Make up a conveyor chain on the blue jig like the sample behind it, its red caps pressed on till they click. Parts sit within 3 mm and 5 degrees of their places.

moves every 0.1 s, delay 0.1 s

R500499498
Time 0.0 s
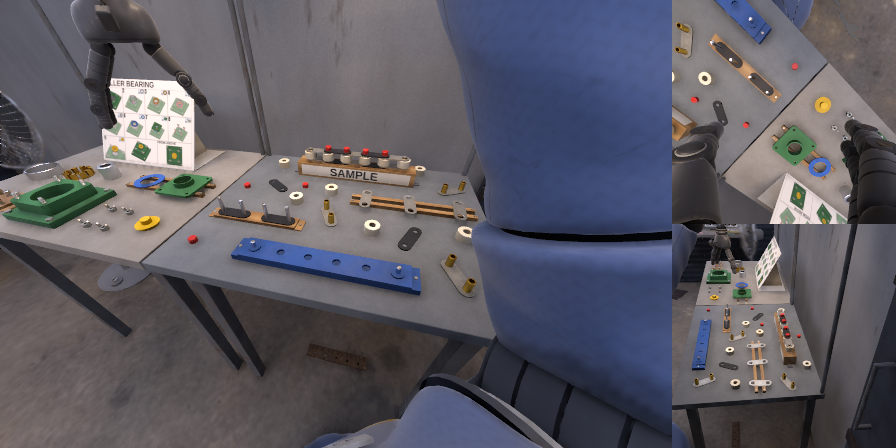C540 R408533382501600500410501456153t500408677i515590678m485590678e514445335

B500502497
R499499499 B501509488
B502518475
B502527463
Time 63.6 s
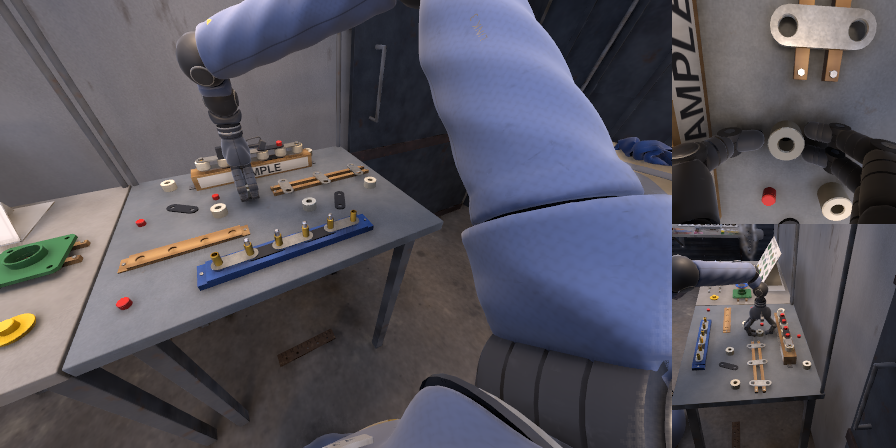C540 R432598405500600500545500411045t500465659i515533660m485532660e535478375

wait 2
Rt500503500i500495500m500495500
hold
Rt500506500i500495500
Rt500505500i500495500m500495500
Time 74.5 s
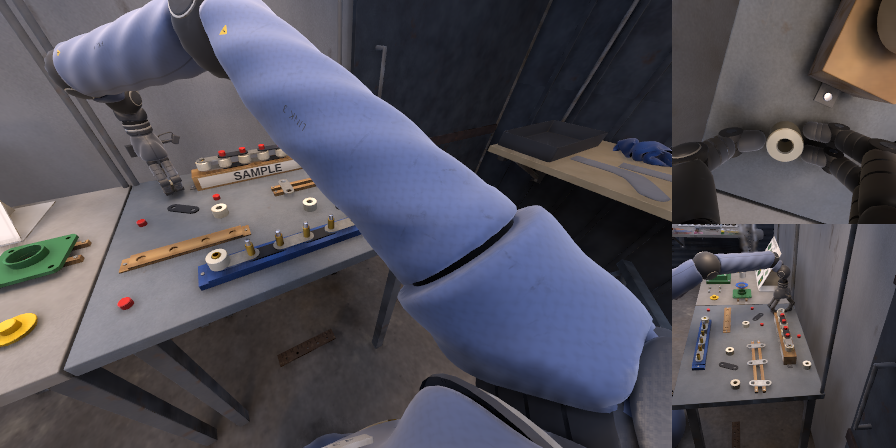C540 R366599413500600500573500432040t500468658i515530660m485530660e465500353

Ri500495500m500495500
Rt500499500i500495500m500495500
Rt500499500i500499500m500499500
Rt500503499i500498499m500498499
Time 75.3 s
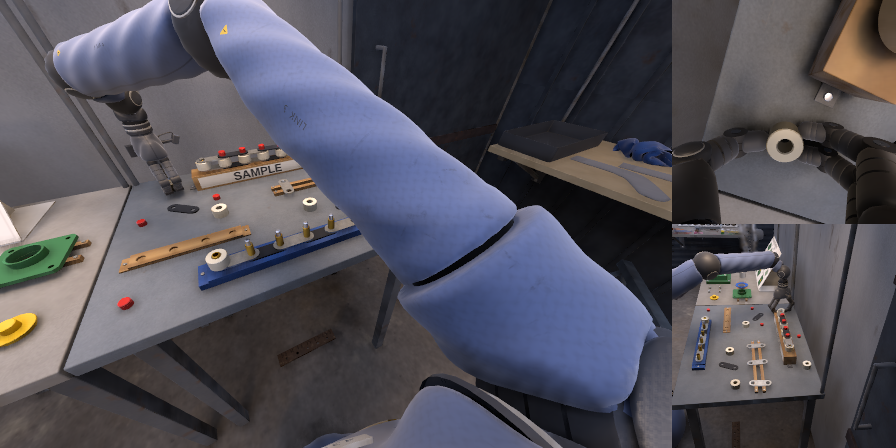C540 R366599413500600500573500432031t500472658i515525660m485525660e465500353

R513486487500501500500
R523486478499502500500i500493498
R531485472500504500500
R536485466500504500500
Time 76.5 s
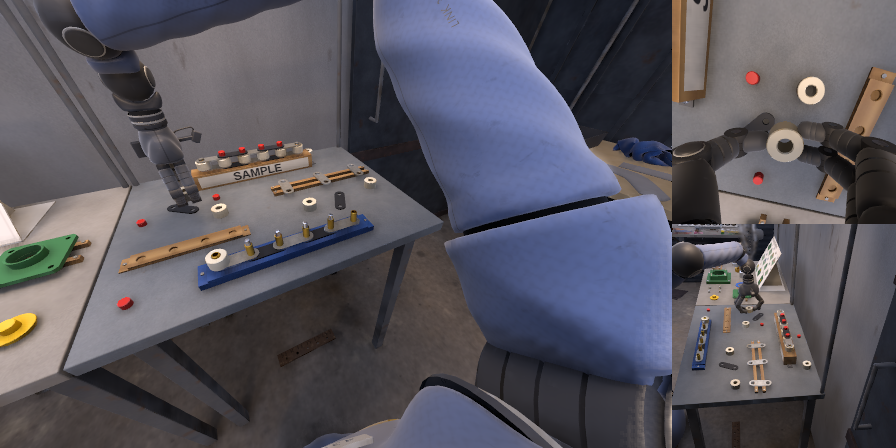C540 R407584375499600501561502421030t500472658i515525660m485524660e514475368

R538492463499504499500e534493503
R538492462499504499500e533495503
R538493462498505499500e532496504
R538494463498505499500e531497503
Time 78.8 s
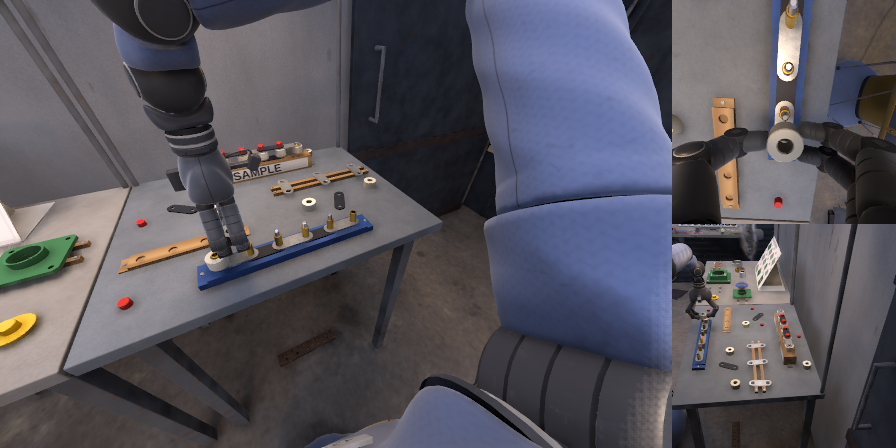C540 R452579333500600500546500411030t500472658i515525660m485524660e553469370

R510505505499500499500
R509509504
R505513502e503507505
R501515500e499507505
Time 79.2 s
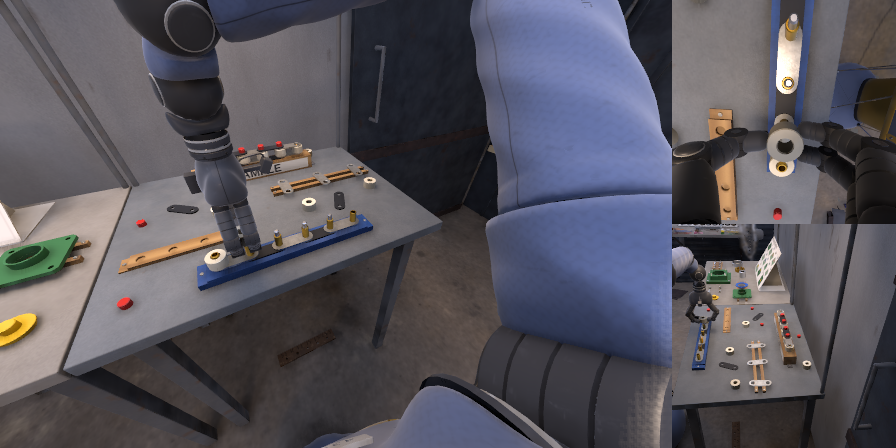C540 R456582336501600499546498411030t500472658i515525660m485524660e557471372

R499515499
R500516499
R500514499
R500511499t500506498i500493496
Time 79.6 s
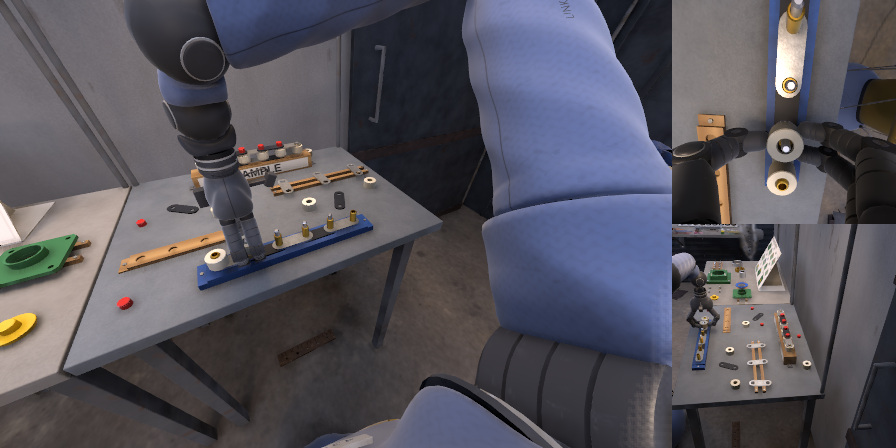C540 R456590336501600499546498411030t500472658i515525660m485524660e555474374

R499506499
hold
hold
R500499499t500505499i500495498m500495498
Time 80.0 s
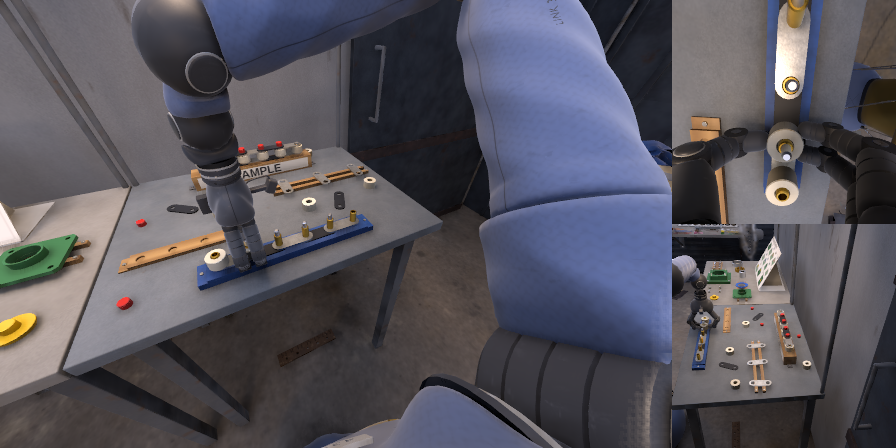C540 R456592336501600499546499411030t500472658i515525660m485524660e554476376

Rt500502499i500498499m500498499
Rt500499500i500501500m500501500
Rt500498500i500502500m500502500
Rt500497500i500503500m500503500
Rt500495500i500504500m500504500
Rt500494500i500506500m500507500
Rt500497500m500505500
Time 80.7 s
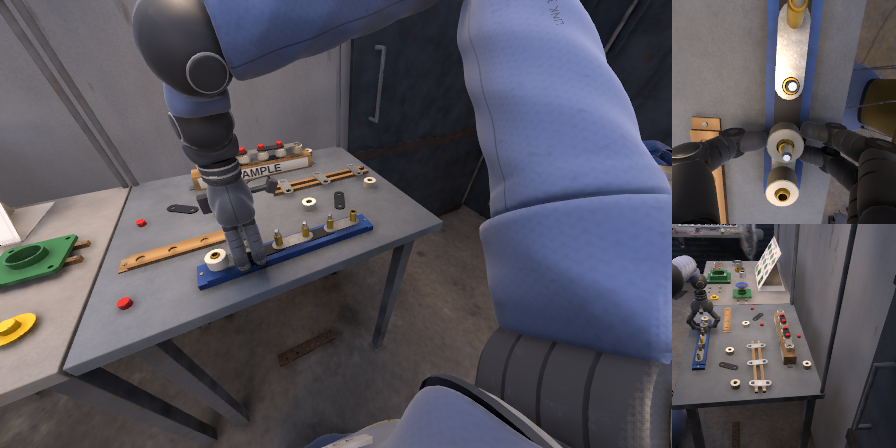C540 R456592336501600499546498411038t500468658i515529660m485528660e554476376

Ri500503500
hold
R499498498
R499492499
R500484499
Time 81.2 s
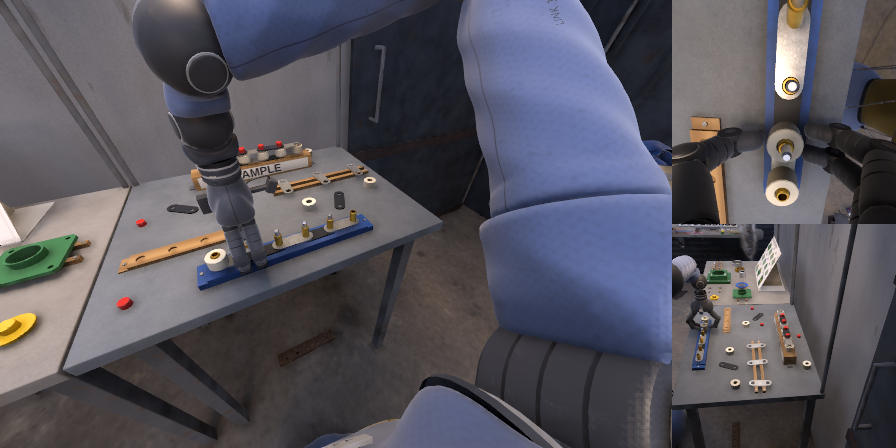C540 R456592336501600499546498411044t500466658i515532660m485532660e554476376

R499474500e509488490
R495469503e508485488
R486476515e500488491
R476487527e490483487
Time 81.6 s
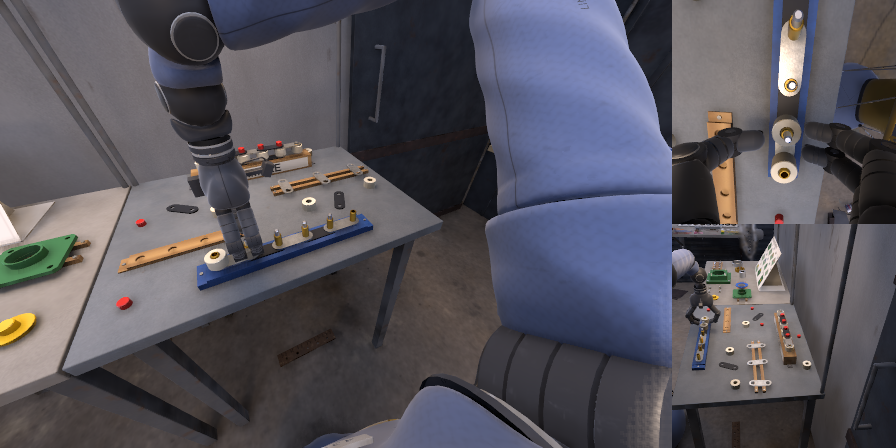C540 R455582337501600499546499411044t500466658i515532660m485532660e557471372

R469498535e482488490
R468503538501501501500e478499499
R468508538e476508506
R468510539e474511508
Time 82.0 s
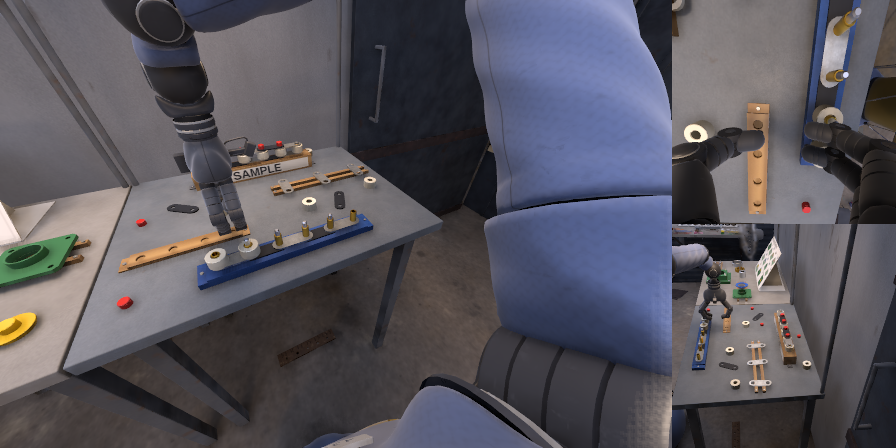C540 R444580351501600498546498411044t500466658i515533660m485532660e550467368

R468513538e472513508
R468513537502500501500e471513507
R470513534e473513506
R474512530e476512505
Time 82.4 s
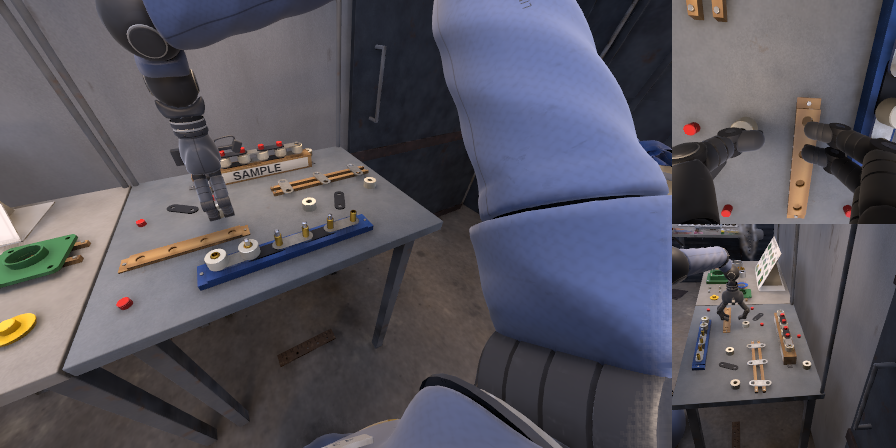C540 R430585368501600499545498411044t500466658i515533660m485532660e537471371

R481509522
R487506514
R494503506
hold
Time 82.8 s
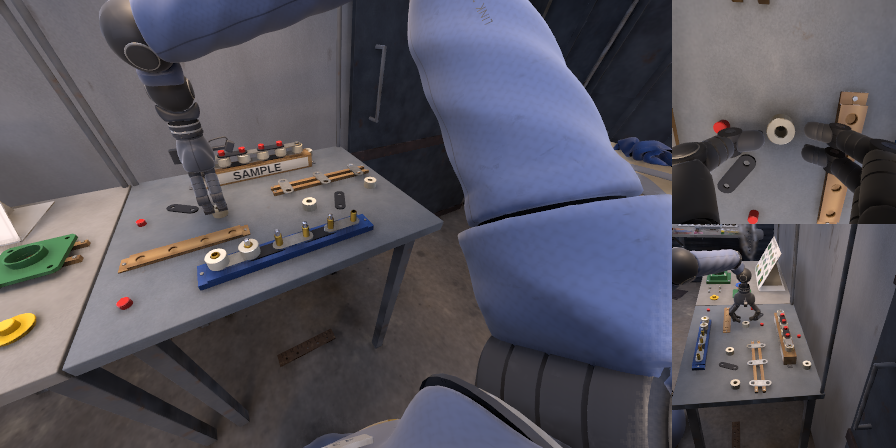C540 R421590379500600499545499411044t500466658i515533660m485532660e529475372

hold
hold
R499504498
R498510498
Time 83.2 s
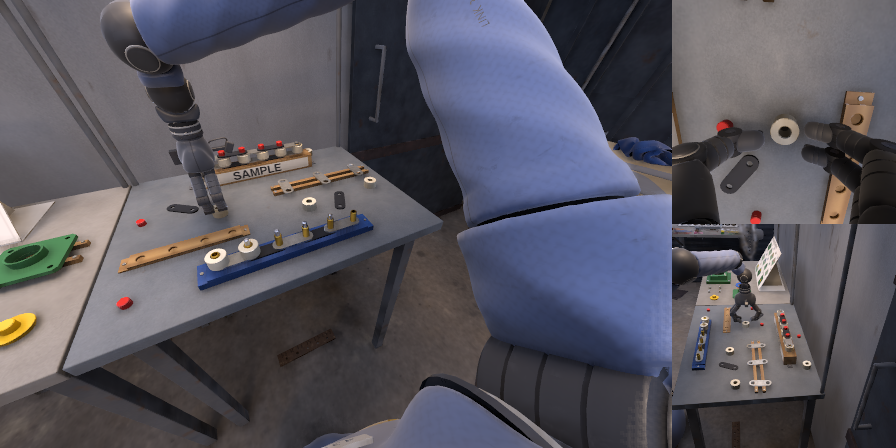C540 R421590379500600500545500411044t500466658i515533660m485532660e528475372

R499515499
R499516499
R500513499
R500508498
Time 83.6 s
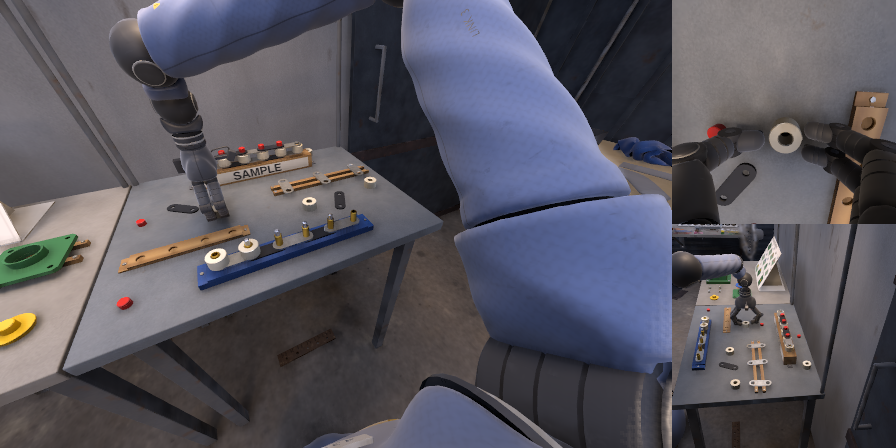C540 R420596379500600500545500411044t500466658i515533660m485532660e527478374

hold
R499500499
hold
hold
